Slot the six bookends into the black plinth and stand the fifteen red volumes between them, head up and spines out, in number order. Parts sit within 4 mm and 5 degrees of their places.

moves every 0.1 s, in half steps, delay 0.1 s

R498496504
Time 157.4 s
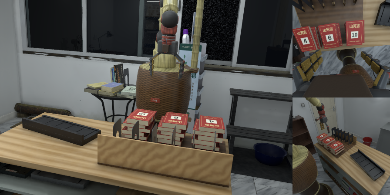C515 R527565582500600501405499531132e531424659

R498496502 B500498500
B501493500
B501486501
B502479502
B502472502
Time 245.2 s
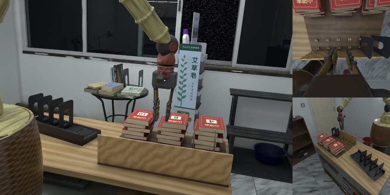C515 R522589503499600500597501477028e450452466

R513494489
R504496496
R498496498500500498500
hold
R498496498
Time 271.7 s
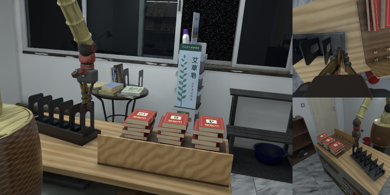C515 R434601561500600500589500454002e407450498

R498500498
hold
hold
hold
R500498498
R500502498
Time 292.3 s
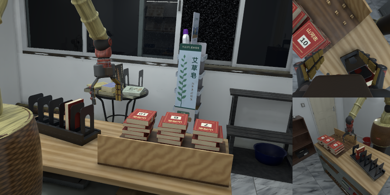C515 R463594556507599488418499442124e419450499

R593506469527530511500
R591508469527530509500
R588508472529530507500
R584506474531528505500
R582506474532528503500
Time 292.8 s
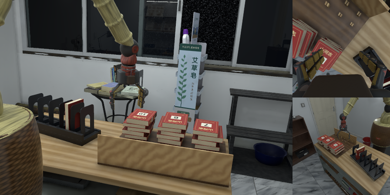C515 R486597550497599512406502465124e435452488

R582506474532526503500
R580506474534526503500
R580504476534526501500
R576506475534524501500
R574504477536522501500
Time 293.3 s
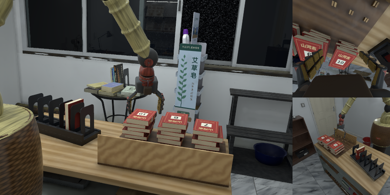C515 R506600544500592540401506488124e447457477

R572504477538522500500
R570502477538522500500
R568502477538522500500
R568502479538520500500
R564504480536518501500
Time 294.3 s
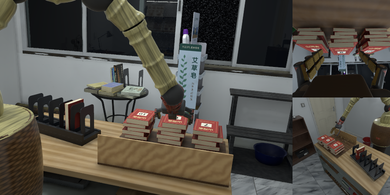C515 R537603535516559579402500520124e462479459

R502496498
R498498498502500500500
hold
hold
hold
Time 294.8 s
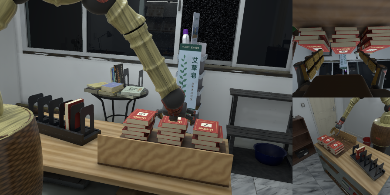C515 R538603535517558580402500521124e463480458

hold
R492494501
hold
hold
hold
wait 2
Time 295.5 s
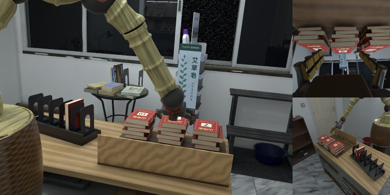C515 R537603535517558580402500521124e462480459

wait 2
R496502504502500500505
R495508511
R494522521
R497528528
R499536534
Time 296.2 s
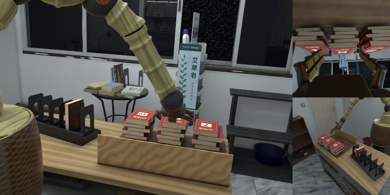C515 R537605537517557580402500521124e463482460

R500536538
R501528536
R501520528
R502510518
R499506510
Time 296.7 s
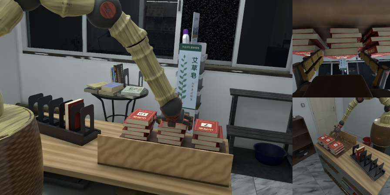C515 R538614547516557580402500520129e465491466

R498500504
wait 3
R498496498500500500460
R498496498500500500460
R498496498500500500460
hold
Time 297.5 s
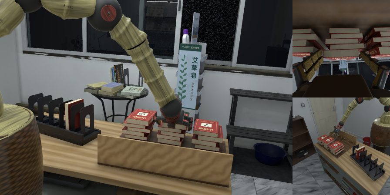C515 R538615548517557580402500521129e465493467

hold
R498494498500500500460
R498494498500500500460
R498496498500500500460
R496496498500500500490
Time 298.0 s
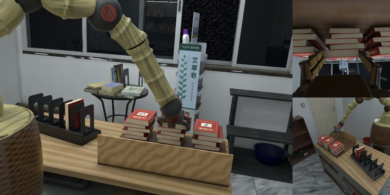C515 R538615548517557580402500521113e465492467

R496496498500500500490
R498494498498500500490
R498490498496500500500
R498484500492500501500
R498476502486500503500
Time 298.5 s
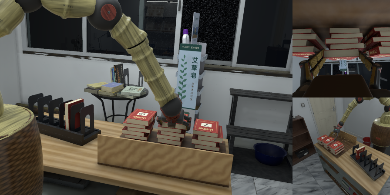C515 R538615548516559579402500521113e465491467

R499466506478500504500
R497458508473500507500
R497454512469500507500
R499448514465498507500
R502446520463498508500
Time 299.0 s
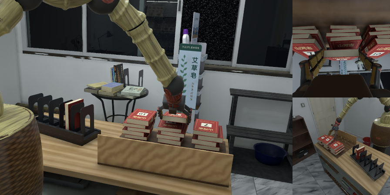C515 R538606551512578561402499521113e462477474

R502446524463500508500
R503448528463500508500
R503450528463500508500
R505448528464500505500
R503446528466500505500
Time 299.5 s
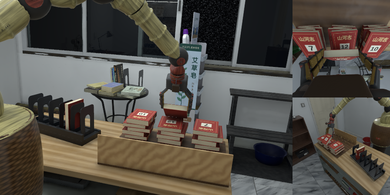C515 R540595557506595532402499521113e460472485

R496440526468498505500
R484438524470494503500
R468438521476490500500
R448440519480486498500
R427442513482480496500
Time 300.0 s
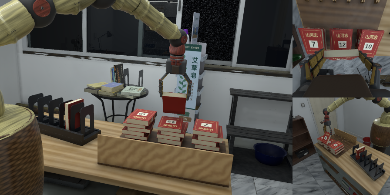C515 R535582563503600508401502515112e456473494

R408446509481476494500
R394450508483472494500
R386456509483470494500
R384462507483468494500
R382464507483470494500
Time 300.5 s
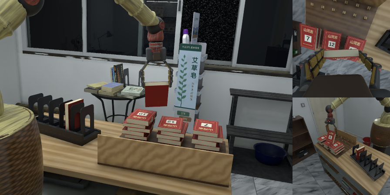C515 R510571566510599494401509490112e439457498

R382466507484470496500
R380468507484470496500
R380472507483468494500
R380474507483468494500
R380472507483470494500
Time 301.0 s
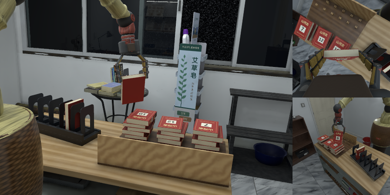C515 R485565568518597485407512466112e424448499

R380472507483470494500
R380474507483470494500
R382474507483470494500
R382476507483470494500
R382476507483470494500
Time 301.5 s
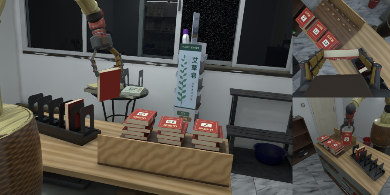C515 R453559571531592477422511439112e402440500

R382480507483470494500
R382482507483470494500
R384486507483470494500
R388490507484470496500
R400496505485474495500
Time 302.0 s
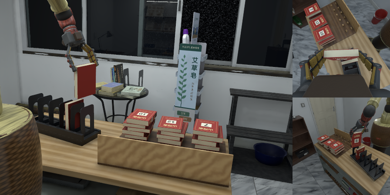C515 R424556573544586474442505419112e385438502

R418500506487478495500
R438504504490484497500
R456506500494488499500
R474504498496492500500
R488502497
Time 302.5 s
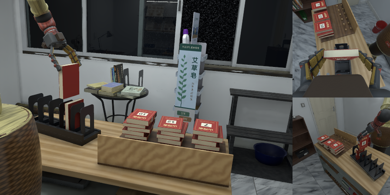C515 R408558575551582474454500411112e376440504

R498500498
hold
hold
R500496496
hold
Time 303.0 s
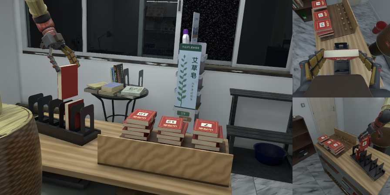C515 R408558575550582473454499411112e376441505

hold
hold
R504496498
R508496495
hold
hold
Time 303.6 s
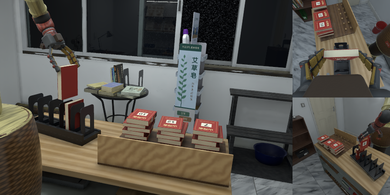C515 R408558575550582473454499411112e376441504

hold
hold
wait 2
R502500498
R502506500500500498500
R500520500
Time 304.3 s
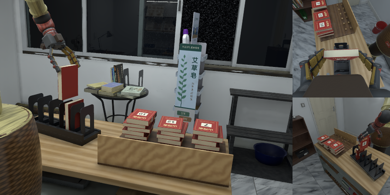C515 R408559575550582473454499411112e376441505

R498534500
R498552500
R498564502502500500500
R496576500
R496582500
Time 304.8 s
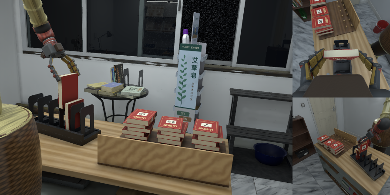C515 R407572576551582473454500411112e375447510

R494586501
R494584501
R492576501
R494564501
R498550498
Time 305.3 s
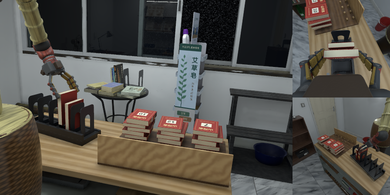C515 R405595576551582473454500411112e374461520

R500536498
R500524498
R500514498
R502508496
R502502498
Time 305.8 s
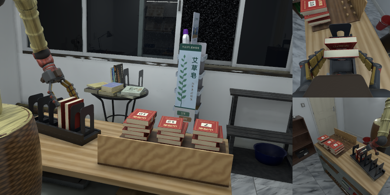C515 R405602576551582474454500411113e373466523

Re498506518
hold
hold
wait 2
R502498496502500500511
R502496496
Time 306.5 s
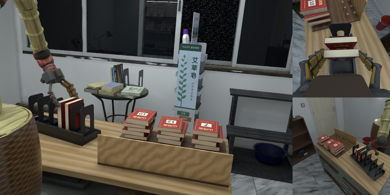C515 R405602577551582473454500411113e373466524

hold
hold
hold
hold
hold
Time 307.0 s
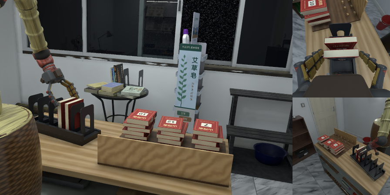C515 R405602576551582474454500411124e373465524

hold
R502492498
R502488498
R502478498
R502468496
R506458495500502502500
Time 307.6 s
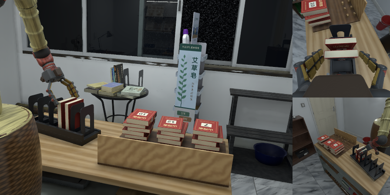C515 R405599576551582474454500411124e373463522

R509456493502504504500
R521460490505508508500
R531464487505510512500
R542476482507516515500
R550486481512520519500
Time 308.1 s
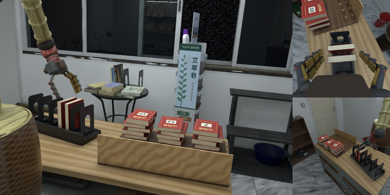C515 R411590574543586474448500415124e380455517

R560498476514524521500
R568504473514526523500
R570508471516528523500
R570508471518530522500
R570504473520530520500
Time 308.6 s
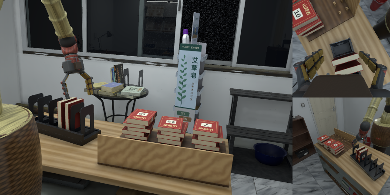C515 R426592568520596479430499429124e396450510

R570502473520530518500
R570502473519532514500
R568502473521532512500
R566502474523530512500
R566502474525530510500
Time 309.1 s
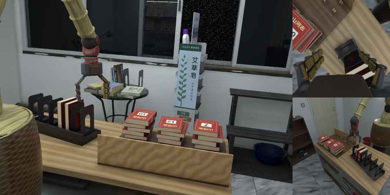C515 R443594562503600493414499450124e411446501

R566500476527530507500
R562500476527530506500
R560500478528528503500
R556502479528528503500
R556500481530526501500
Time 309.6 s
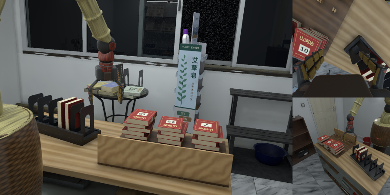C515 R458595557499599514404503471124e419444493

R556500479530526501500
R554502479532526499500e533510465
R552504479532526499500
R550508479534524499500
R550510481534522499500
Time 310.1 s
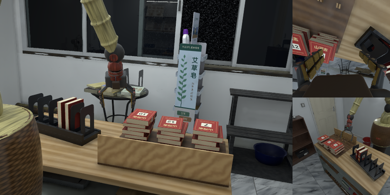C515 R472596553503592539400506495124e427445483

R546512482536522499500
R545512484536520499500
R545514484536520499500
R545514486536520499500
R541512486536518499500
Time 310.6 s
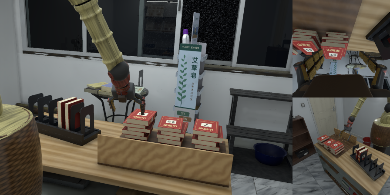C515 R486601548514575565401504516124e427463467

R537510486534516499500e514558477
R531506489528514497500
R523504492522512498500
R516498496516508498500
R508500495510504499500
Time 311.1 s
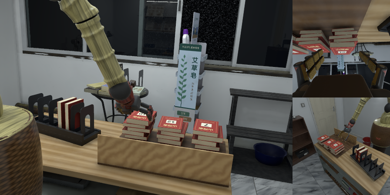C515 R494603546522559577404500527124e430473462

hold
hold
hold
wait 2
R496496498
R492496501
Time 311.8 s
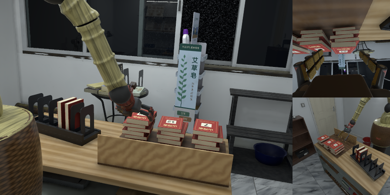C515 R494604546523558578404500528124e430474462

hold
hold
hold
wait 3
R496502502502500500504
R497510508
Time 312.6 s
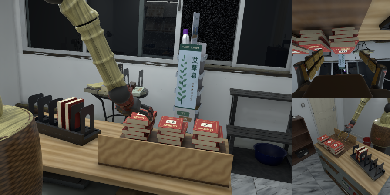C515 R493604546523558578404500528124e430474462

R498522520
R501530530
R499538536
R502536538
R503528534
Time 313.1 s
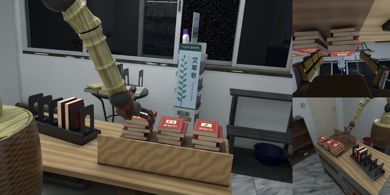C515 R494610552522557579404499528128e432481466

R505520528
R502510518
R501504510
hold
R498498500
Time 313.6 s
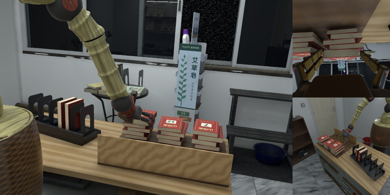C515 R495616559523557579404499528128e434487471

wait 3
R498496498500500500460
R498496498500500500460
R498496498500500500460
hold
R498496498500500500460
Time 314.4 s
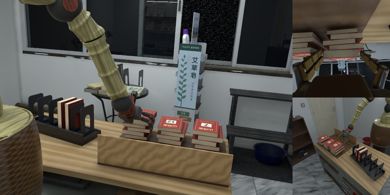C515 R495616559523557579404499528123e434487471

R498496498500500500460
R496496498500500500460
R496496498500500500490
R498494498498500500490
R498490498496500500490
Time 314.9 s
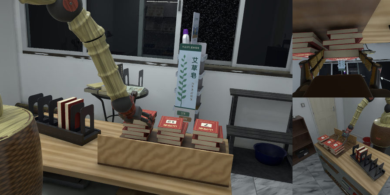C515 R495616559523557579404499528113e434487471

R498484500492500503500
R498476502486500503500
R499468506478500506500
R499460508473500509500
R501452510471500509500
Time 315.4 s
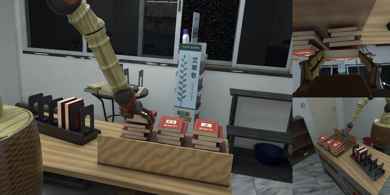C515 R495612560521568571404499528113e434477474

R501450514469500509500
R504452516469500509500
R504456516471500509500
R503462514474500506500e518458542
R502464516478498506500
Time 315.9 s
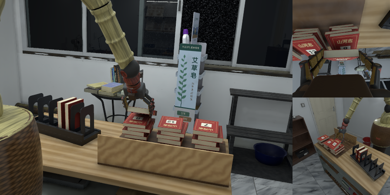C515 R496602563515586549404500529113e438458486

R502464516479498508500
R502464520479500508500
R504464522476500506500
R502456524473500507500
R500446526471498507500
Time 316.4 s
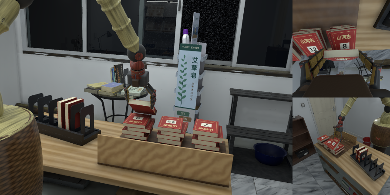C515 R498595568508595530404499528113e439454493

R492440525470496505500
R478438522472492503500
R456436518476486500500
R435436518480480498500
R415440514482474496500
